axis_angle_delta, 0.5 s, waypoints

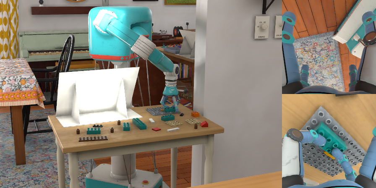R 366 -149 766, -1 -1 -100, -74 -67 1, 20, tips 0 -16 110, 92 0 112, 0 17 110, -94 0 110. L -131 349 477, 7 -3 -100, 97 -22 8, 126, tips 0 73 123, 73 0 123, 0 -73 123, -73 0 123. Base. Camera 1049 -2120 1339, -39 89 -23, 92 40 0

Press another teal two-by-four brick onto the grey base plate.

right position: 0.1 -0.1 3.2; rotation: 0.08 -0.13 -0.99 0.4; gripper: 2.1; thumb: 0.0 -0.1 0.0; index: 0.4 0.0 -0.3; middle: 0.0 0.1 0.0; ring: -0.3 0.0 -0.2
left position: 0.0 0.0 0.0; rotation: -0.03 0.99 -0.16 0.1
base: 0.0 0.0 0.0
